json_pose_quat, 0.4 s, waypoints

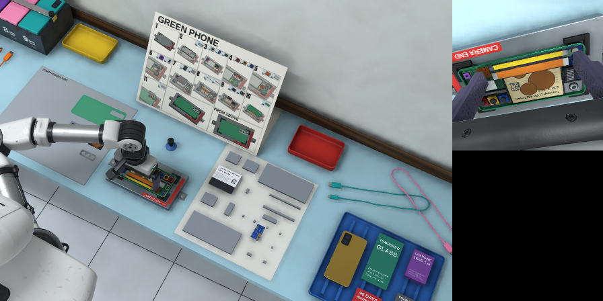R 623 -19 42, 0 0 -100, 0 100 0, 104. Base. Camera -30 -568 1627, 46 20 -86, 46 -89 4
{"arm": {"position": [0.623, -0.019, 0.042], "rotation": [0.002, -0.001, -1.000, 0.000], "gripper": 0.104}, "base": [0.000, 0.000, 0.000]}

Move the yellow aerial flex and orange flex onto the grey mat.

{"arm": {"position": [0.623, -0.018, 0.030]}}
